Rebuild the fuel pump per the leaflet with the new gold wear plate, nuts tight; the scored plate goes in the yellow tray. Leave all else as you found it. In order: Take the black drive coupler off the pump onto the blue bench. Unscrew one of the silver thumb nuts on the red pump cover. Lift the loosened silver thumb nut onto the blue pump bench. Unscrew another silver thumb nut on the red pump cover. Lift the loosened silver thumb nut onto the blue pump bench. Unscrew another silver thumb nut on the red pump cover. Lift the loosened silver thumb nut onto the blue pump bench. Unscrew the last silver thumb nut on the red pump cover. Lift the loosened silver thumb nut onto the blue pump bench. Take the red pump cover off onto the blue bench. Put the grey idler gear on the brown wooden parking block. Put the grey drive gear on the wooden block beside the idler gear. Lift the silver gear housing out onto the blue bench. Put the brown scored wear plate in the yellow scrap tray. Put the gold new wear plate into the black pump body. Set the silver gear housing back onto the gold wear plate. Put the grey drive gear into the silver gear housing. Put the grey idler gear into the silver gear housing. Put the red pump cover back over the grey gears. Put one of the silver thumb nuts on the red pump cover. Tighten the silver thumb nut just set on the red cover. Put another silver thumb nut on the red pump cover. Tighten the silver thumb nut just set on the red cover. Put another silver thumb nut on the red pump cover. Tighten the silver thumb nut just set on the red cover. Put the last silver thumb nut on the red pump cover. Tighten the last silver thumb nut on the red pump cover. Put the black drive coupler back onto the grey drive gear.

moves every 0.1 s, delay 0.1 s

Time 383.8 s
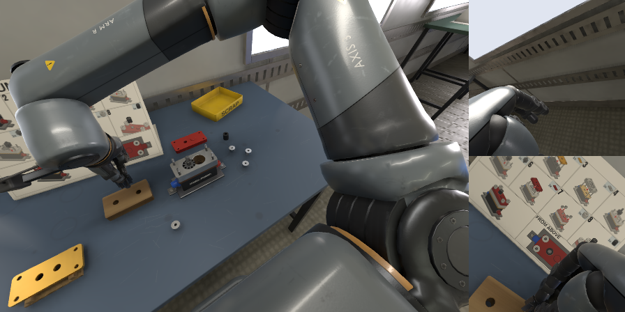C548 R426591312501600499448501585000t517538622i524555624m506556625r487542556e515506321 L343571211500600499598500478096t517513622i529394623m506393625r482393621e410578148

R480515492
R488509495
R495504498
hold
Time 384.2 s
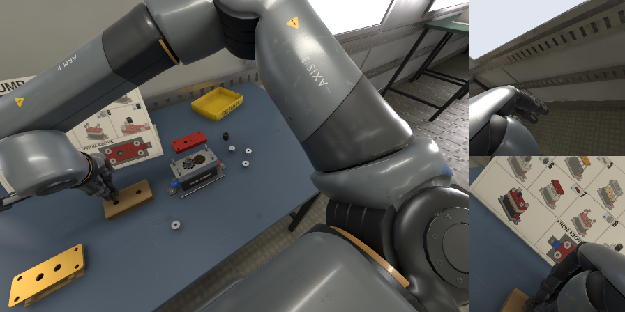C548 R416598308501600499448501585000t517538622i524555624m506556625r487542556e504511318 L343571211500600499598500478096t517513622i529394623m506393625r482393621e410578148

hold
hold
R502499496504500500500
R503499493507500501500
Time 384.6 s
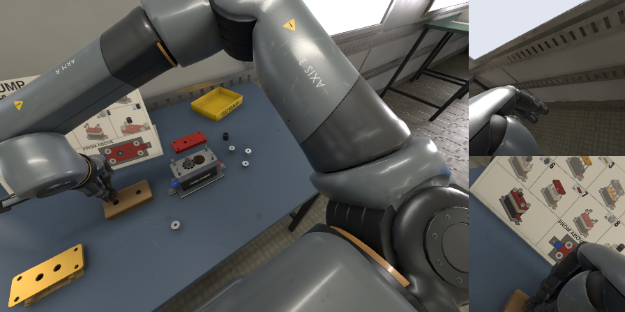C548 R416598307500600499448501585000t517538622i524555624m506556625r487542556e503511318 L343571211500600499598500478096t517513622i529394623m506393625r482393621e410578148

R502499494506500501500
hold
hold
hold
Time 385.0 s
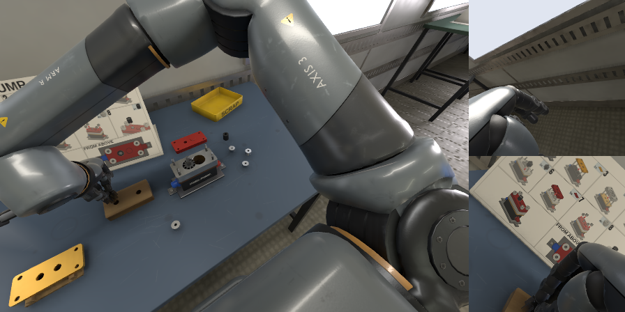C548 R416598306499600507448494585000t517538622i524555624m506556625r487542556e501509316 L343571211500600499598500478096t517513622i529394623m506393625r482393621e410578148

R500500500
hold
R500500499
Rt503523490m500486492r500501500
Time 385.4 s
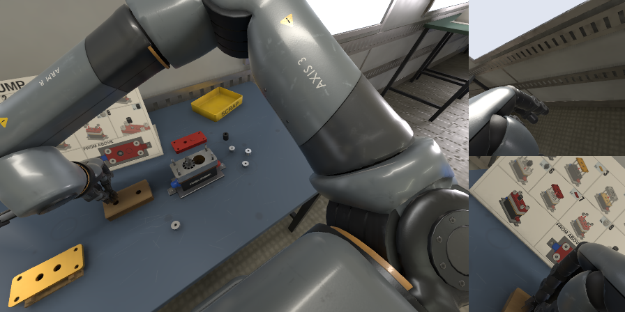C548 R416598306499600507448494585000t517538622i524555624m506556625r487542556e501509315 L343571211500600499598500478096t517513622i529394623m506393625r482393621e410578148

hold
hold
R500501500
R500502499
R501503500
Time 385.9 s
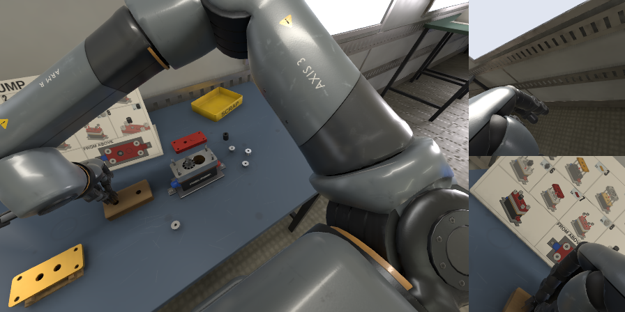C548 R416599306499600507448494585000t517538622i524555624m506556624r486543556e501509315 L343571211500600499598500478096t517513622i529394623m506393625r482393621e410578148

R501503500
R500503500
R500503500
R500504500
